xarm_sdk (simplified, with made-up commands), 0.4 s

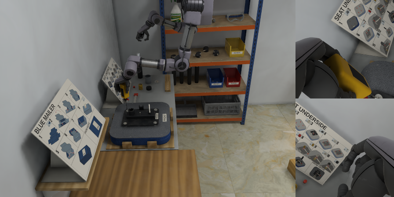R 389 -331 417, 0 0 -100, 100 1 0, 11, tips 15 28 108, 22 64 110, 5 43 74, -11 40 66, -27 38 59. L 495 216 269, 1 -1 -100, -77 64 -1, 36, tips 13 -23 124, 23 -73 126, 5 -74 125, -12 -66 122, -32 -67 109. Base. Camera 201 1747 1143, 8 -85 -52, -100 -5 -7
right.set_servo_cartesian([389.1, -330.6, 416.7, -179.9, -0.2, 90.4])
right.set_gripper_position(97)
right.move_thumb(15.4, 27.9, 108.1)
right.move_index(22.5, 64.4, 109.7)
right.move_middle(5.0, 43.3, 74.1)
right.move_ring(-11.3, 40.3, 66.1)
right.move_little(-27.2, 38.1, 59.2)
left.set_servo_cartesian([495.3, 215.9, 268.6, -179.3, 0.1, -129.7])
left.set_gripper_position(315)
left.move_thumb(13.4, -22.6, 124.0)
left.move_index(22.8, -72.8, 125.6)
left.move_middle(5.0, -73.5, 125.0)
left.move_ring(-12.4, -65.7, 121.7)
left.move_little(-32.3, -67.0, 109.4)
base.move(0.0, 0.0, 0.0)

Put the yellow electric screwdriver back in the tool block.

right.set_servo_cartesian([389.3, -330.5, 416.7, -180.0, -0.2, 90.4])
right.set_gripper_position(101)
right.move_thumb(15.3, 28.0, 108.1)
right.move_index(22.5, 64.3, 109.7)
right.move_middle(5.0, 43.3, 74.2)
right.move_ring(-11.3, 40.3, 66.2)
right.move_little(-27.2, 38.1, 59.3)
left.set_servo_cartesian([496.0, 215.7, 284.6, -179.3, 0.1, -129.7])
left.set_gripper_position(181)
left.move_thumb(19.8, -60.8, 108.9)
left.move_index(20.8, -46.7, 116.4)
left.move_middle(5.0, -56.7, 119.1)
left.move_ring(-12.6, -65.2, 121.7)
left.move_little(-32.6, -66.8, 109.4)
base.move(-0.1, 0.1, 0.0)
